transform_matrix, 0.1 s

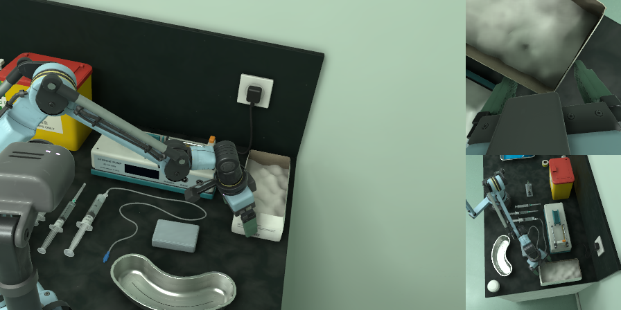R 500 -175 901, 34 3 -94, -12 -99 -8, 94. Camera -27 -727 1676, 51 59 -62, 81 -57 12
matrix: 0.934 -0.117 0.338 0.500 -0.136 -0.990 0.032 -0.175 0.331 -0.076 -0.941 0.901; gripper: 0.094

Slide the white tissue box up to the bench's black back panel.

matrix: 0.933 -0.116 0.341 0.532 -0.135 -0.990 0.033 -0.148 0.333 -0.076 -0.940 0.902
